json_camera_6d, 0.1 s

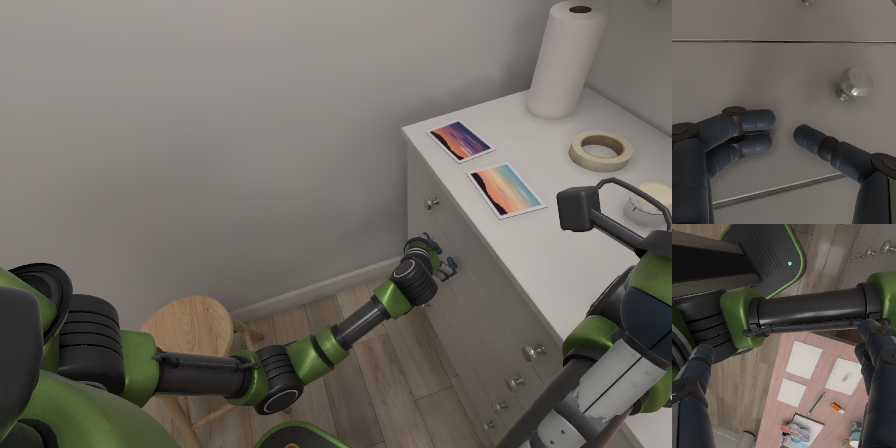R 180 119 257, -6 77 64, 83 -32 46, 126, tips 0 -75 146, 12 74 147, -12 74 147. L 280 85 958, 66 10 75, -39 -80 46, 15, tips 0 16 129, 12 -15 131, -12 -16 131. Camera 1361, -15 -66 -74
{"right": {"position": [0.180, 0.119, 0.257], "rotation": [-0.554, -0.559, 0.617, 0.830, -0.319, 0.457], "gripper": 0.126, "thumb": [0.000, -0.075, 0.146], "index": [0.012, 0.074, 0.147], "middle": [-0.012, 0.074, 0.147]}, "left": {"position": [0.280, 0.085, 0.958], "rotation": [-0.640, 0.595, 0.486, -0.395, -0.797, 0.456], "gripper": 0.015, "thumb": [0.000, 0.016, 0.129], "index": [0.012, -0.015, 0.131], "middle": [-0.012, -0.016, 0.131]}}

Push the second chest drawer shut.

{"right": {"position": [0.180, 0.119, 0.257], "rotation": [-0.554, -0.559, 0.617, 0.830, -0.319, 0.457], "gripper": 0.126, "thumb": [0.000, -0.075, 0.146], "index": [0.012, 0.074, 0.147], "middle": [-0.012, 0.074, 0.147]}, "left": {"position": [0.275, 0.086, 0.957], "rotation": [-0.638, 0.597, 0.487, -0.397, -0.796, 0.456], "gripper": 0.015, "thumb": [0.000, 0.016, 0.129], "index": [0.012, -0.015, 0.131], "middle": [-0.012, -0.015, 0.131]}}
